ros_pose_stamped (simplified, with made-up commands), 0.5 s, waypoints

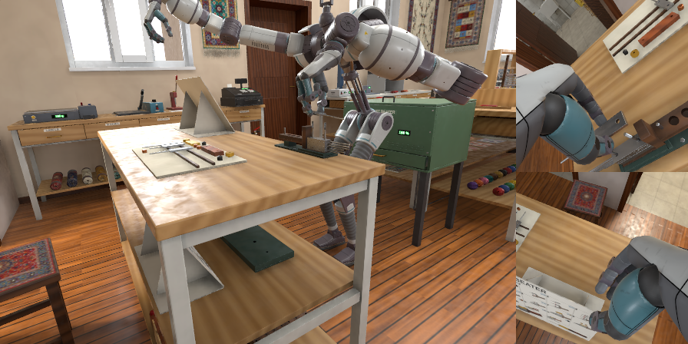R 853 -382 1299, -51 19 -84, 86 11 -50, 30, tips 21 33 153, 30 83 154, 6 83 154. L 583 538 958, -1 16 -99, -99 -12 -1, 8, tips 22 -38 153, 24 -77 155, 9 -56 79. Camera 1108 1272 1034, -39 -88 -29, -91 42 -4
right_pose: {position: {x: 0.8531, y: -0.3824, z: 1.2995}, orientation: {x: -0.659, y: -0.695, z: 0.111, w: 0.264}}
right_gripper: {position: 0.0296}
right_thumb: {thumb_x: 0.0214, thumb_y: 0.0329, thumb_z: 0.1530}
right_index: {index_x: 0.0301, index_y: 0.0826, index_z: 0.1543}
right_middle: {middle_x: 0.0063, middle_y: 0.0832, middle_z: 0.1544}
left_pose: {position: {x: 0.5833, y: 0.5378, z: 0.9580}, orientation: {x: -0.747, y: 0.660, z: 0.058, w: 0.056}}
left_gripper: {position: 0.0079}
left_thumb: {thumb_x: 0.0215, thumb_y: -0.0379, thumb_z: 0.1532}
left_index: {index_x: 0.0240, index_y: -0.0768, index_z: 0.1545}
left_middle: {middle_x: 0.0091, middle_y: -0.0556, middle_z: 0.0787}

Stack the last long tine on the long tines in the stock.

right_pose: {position: {x: 0.8533, y: -0.3830, z: 1.2987}, orientation: {x: -0.659, y: -0.695, z: 0.112, w: 0.264}}
right_gripper: {position: 0.0294}
right_thumb: {thumb_x: 0.0214, thumb_y: 0.0327, thumb_z: 0.1530}
right_index: {index_x: 0.0300, index_y: 0.0827, index_z: 0.1543}
right_middle: {middle_x: 0.0063, middle_y: 0.0833, middle_z: 0.1543}
left_pose: {position: {x: 0.5746, y: 0.5475, z: 0.9414}, orientation: {x: -0.757, y: 0.648, z: 0.067, w: 0.057}}
left_gripper: {position: 0.0000}
left_thumb: {thumb_x: 0.0229, thumb_y: -0.0500, thumb_z: 0.1500}
left_index: {index_x: 0.0254, index_y: -0.0640, index_z: 0.1505}
left_middle: {middle_x: 0.0091, middle_y: -0.0552, middle_z: 0.0786}
